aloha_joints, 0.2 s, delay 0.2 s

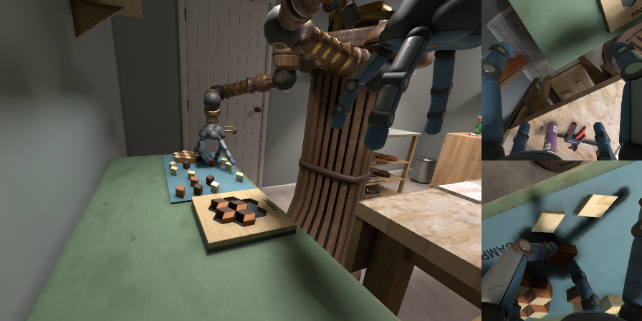R joints 71 79 -103 131 73 -88 50, 495 -297 46, 0 0 -100, 98 20 0, 26, tips 0 -23 179, 146 0 158, 0 23 180, -143 0 161. L joints -19 102 81 96 -103 -98 12, 633 527 335, 0 0 -100, 0 -100 0, 195, tips 0 110 179, 110 0 179, 0 -110 179, -110 0 179. Torso joints 298. Base. Camera 1018 635 377, -58 -76 -30, -80 59 4
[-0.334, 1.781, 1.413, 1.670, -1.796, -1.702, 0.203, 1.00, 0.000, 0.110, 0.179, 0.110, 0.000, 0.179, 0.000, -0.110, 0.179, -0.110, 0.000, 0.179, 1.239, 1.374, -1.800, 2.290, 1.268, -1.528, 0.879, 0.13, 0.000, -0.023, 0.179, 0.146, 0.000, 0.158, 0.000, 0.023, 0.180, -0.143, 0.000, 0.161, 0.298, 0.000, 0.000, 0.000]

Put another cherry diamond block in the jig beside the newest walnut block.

[-0.334, 1.781, 1.413, 1.670, -1.796, -1.702, 0.203, 1.00, 0.000, 0.110, 0.179, 0.110, 0.000, 0.179, 0.000, -0.110, 0.179, -0.110, 0.000, 0.179, 1.236, 1.403, -1.755, 2.307, 1.318, -1.545, 0.889, 0.06, 0.000, -0.022, 0.178, 0.138, 0.000, 0.164, 0.000, 0.020, 0.177, -0.138, 0.000, 0.164, 0.299, 0.000, 0.000, 0.000]
